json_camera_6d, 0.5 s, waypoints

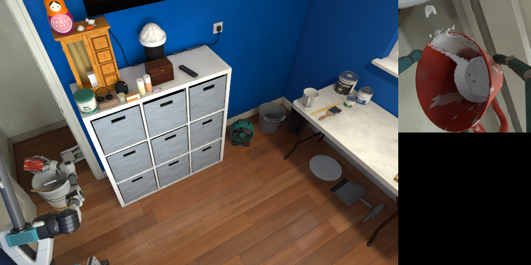R -1282 248 2139, -98 -5 18, -18 -9 -98, 124, tips 0 -84 200, 55 30 205, -51 29 205. Base. Camera 2292, 0 -68 -74
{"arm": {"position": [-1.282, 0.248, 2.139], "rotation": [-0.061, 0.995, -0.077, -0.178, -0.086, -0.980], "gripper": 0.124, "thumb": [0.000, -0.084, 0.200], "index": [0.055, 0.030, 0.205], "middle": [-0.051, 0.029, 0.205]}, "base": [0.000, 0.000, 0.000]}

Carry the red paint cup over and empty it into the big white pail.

{"arm": {"position": [-1.282, 0.248, 2.138], "rotation": [-0.061, 0.995, -0.076, -0.179, -0.086, -0.980], "gripper": 0.110, "thumb": [0.000, -0.079, 0.201], "index": [0.041, 0.024, 0.206], "middle": [-0.039, 0.023, 0.206]}, "base": [0.000, 0.000, 0.000]}
